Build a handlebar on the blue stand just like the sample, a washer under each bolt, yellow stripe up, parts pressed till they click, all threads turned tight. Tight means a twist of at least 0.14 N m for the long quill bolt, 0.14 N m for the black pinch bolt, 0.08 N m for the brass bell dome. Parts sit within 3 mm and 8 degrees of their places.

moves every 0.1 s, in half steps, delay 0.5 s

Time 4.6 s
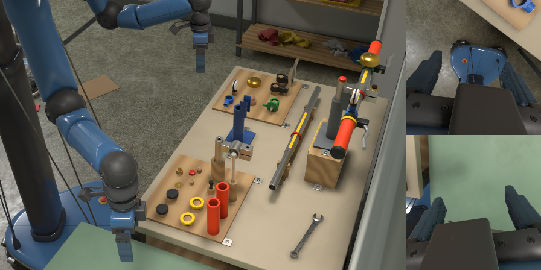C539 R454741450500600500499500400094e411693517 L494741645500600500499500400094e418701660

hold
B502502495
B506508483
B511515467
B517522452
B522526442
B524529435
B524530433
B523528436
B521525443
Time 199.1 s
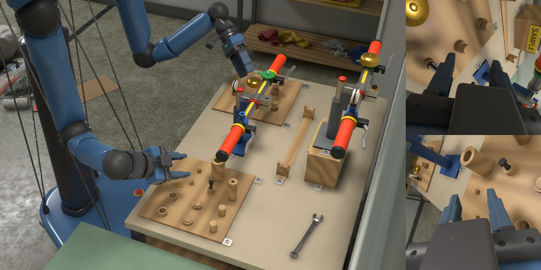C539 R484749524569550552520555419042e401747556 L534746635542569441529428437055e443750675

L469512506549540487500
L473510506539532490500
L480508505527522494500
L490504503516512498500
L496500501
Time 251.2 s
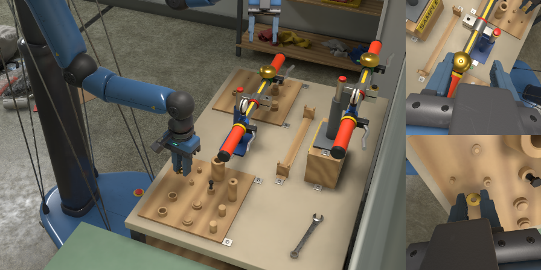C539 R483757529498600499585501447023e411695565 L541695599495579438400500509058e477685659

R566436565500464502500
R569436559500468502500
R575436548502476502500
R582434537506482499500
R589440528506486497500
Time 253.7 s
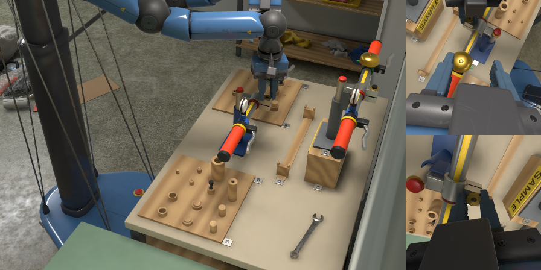C539 R543721567501600500599500513023e463658572 L541695599494578438400500509058e477685659

R500502500500500500500
hold
R498494500
R498478500
R485472494500512500500
R462480485502532502500
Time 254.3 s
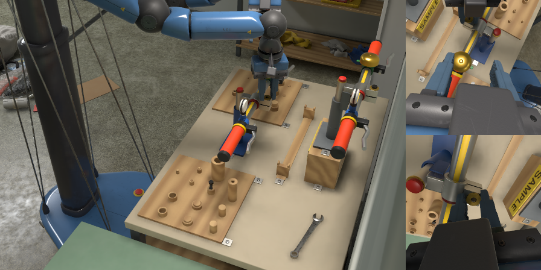C539 R543721567500600500599500513029e463657572 L541695599495578438400500509058e477685659

R438496478502550502500 L498498500
R423508472502560500503
R417514467502566498500
R418518465501568494500
R426526460503568492500
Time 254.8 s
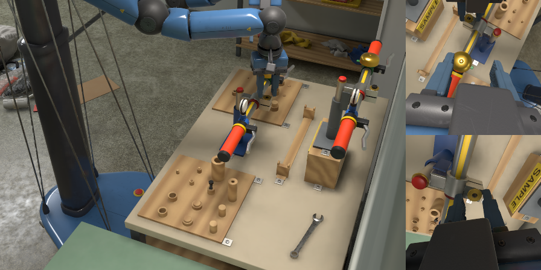C539 R542718566500600500600500509030e462660572 L541695599494578438400500509058e477685659

R435532455502570488500
R448536447502570486500
R457544439504568485500
R466552434504568485500
R474554431506568483500
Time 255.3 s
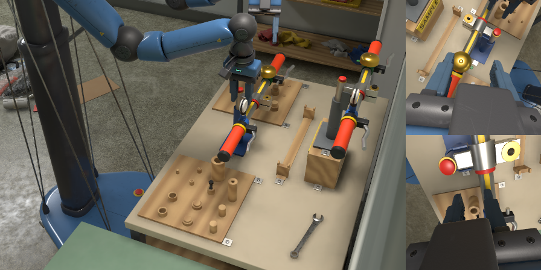C539 R522720559503600501589498454033e443680569 L541695599494578438400500509058e477685659

R478554428505566481500
R480554428505566479500
R480552430507564477500
R480550432507562477500
R484540444505552479500
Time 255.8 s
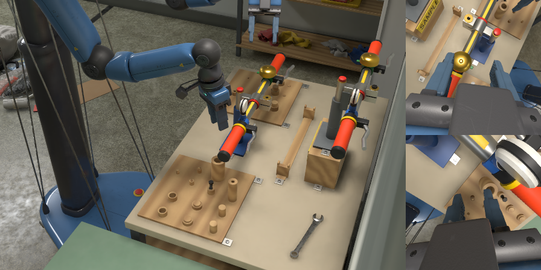C539 R508731544517599498541491409033e423691566 L541695599494578438400500509058e477685659

R488526461504534485500
R493514479501518492500
R499506492
R500500498500502500500
hold
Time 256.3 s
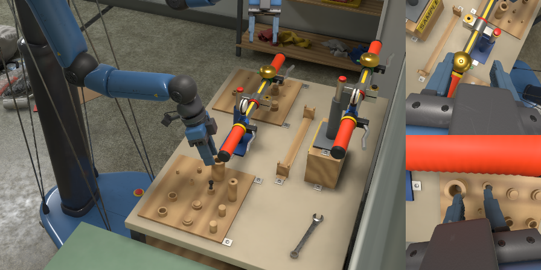C539 R502746524533594488477496403033e411696565 L541695599494578438400500509058e477685659

hold
hold
R506510497
R512524496500502500500
R515534494
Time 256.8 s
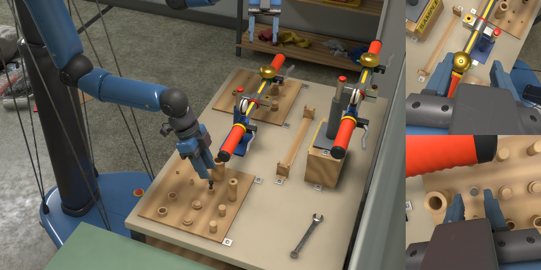C539 R500750518537591484460500408033e408696565 L541695599494578438400500509058e477685659

R515538494500502500500
R513528494
R508516497
hold
hold
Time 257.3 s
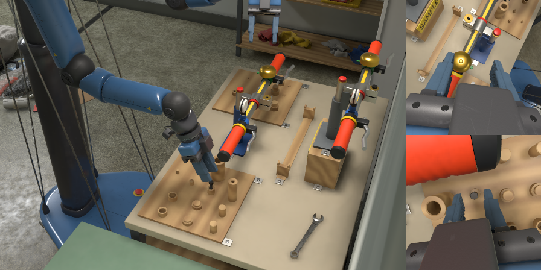C539 R502754517537592484460500408033e410696565 L541695599495579438400500509058e477685659

R500498500500502498467
hold
R500500500500500500500
hold
hold
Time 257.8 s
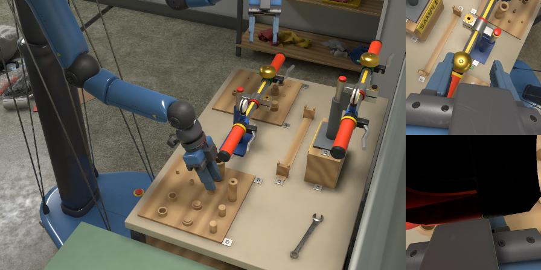C539 R505759516537592483459500409033e413695563 L541695599494579438400500509058e477685659

hold
hold
hold
R500492500
R500484502
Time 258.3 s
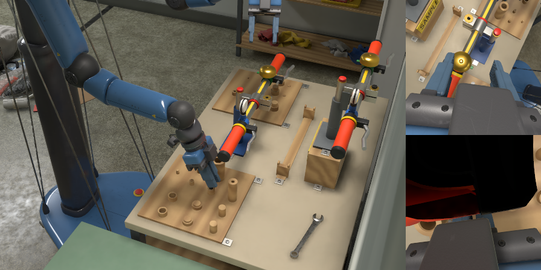C539 R505759516537591483458500409012e413695563 L541695599494578438400500509058e477685659

R498472502
R499460504500498500500
R503444518498490498500
R507434537497480496500
R512426557495470495500
R514420573495464495500
R516422585495458495500
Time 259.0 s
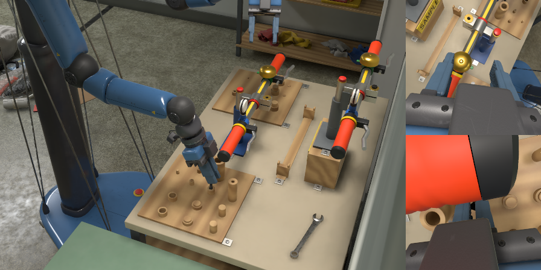C539 R505755516537591483459500409012e412695563 L541695599494579438400500509058e477685659

R521424590497454494500
R533430588497452496500
R548434584497452496500
R561438578497452496500
R571442573500454498500
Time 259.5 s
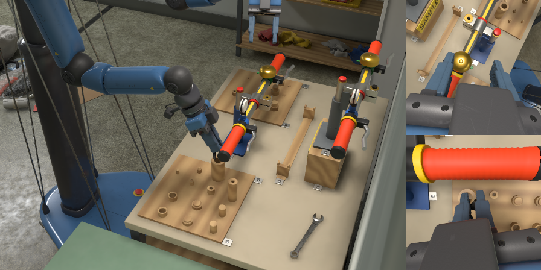C539 R507735531544589490483497402012e409696567 L541695599494578438400500509058e477685659

R582452563500456502500
R589462556499458506500
R586478549499464510500
R576492538500472512500
R554498527501480510500
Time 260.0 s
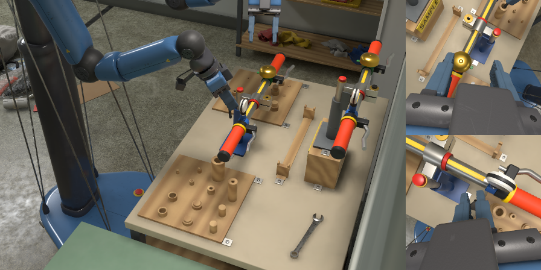C539 R520716554548587509528494404012e417694568 L541695599495579438400500509058e477685659

R531500516501488506500
R511500505
hold
hold
hold
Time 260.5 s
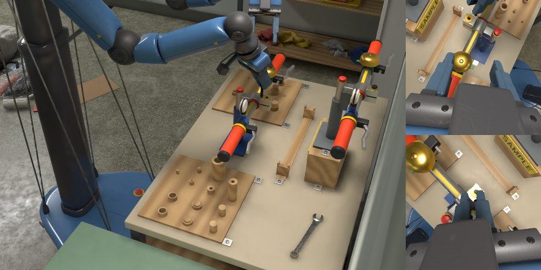C539 R543709567535591523559498419012e444679567 L541695599495579438400500509058e477685659

R500504500500502500500
R502506500
R500506500
R500506500
R498510500
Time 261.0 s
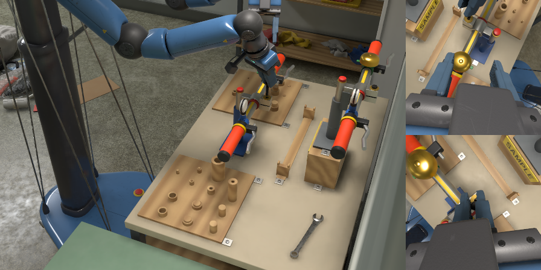C539 R545709568533591525562499421012e449674567 L541695599495579438400500509058e477685659

R498512500
R498508500
hold
hold
hold
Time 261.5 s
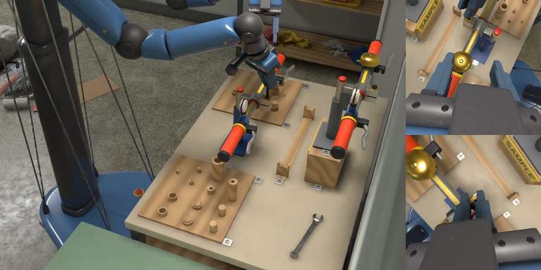C539 R545711568533591524561499421012e449674567 L541695599494578438400500509058e477685659

R500506500
R500514500
R500522500
R500526500
R500522500
R500514500
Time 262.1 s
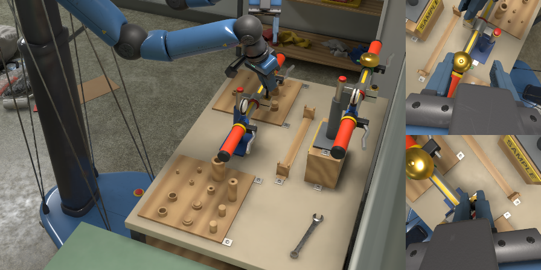C539 R545713568533591524561499421012e448675567 L541695599494578438400500509058e477685659

R500504500500502500500
R500500500
R500500500500500500500
hold
R500500500500500500516
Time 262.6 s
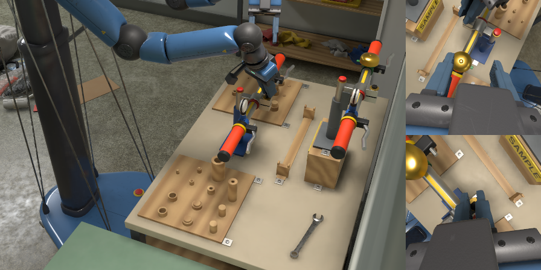C539 R545719568533591525561499421012e448675567 L541695599494579438400500509058e477685659

hold
hold
hold
hold
hold
hold
